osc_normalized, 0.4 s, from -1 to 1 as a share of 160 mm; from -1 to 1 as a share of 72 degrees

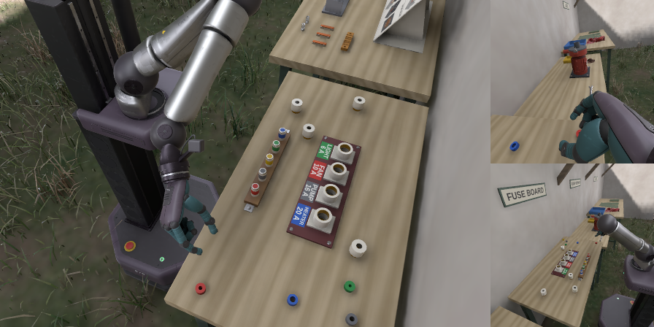R 414 -331 145, 71 -13 -69, -14 -99 4, 25, tips 15 19 124, 15 74 125, 6 43 75, -10 40 66, -22 39 60. Base. Camera 618 -614 848, -23 57 -79, 93 37 0

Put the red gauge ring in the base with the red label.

[-0.080, -0.243, -0.232, 0.022, -0.003, -0.095, 0.46, 0.000, 0.000, 0.000, 0.000, 0.000, 0.000, 0.000, 0.000, 0.000, 0.000, 0.000, 0.000, 0.000, 0.000, 0.000, 0.000, 0.000, 0.000]
